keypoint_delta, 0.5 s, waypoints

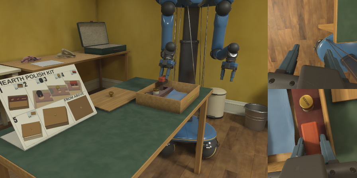R 206 370 1414, -24 90 -36, -84 0 55, 35. L 668 397 1460, -14 98 -14, -68 0 73, 60. Base. Camera 1245, 0 31 95, 100 1 0

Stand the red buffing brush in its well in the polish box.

R502528499491500505509500493 L500500500 B500500500
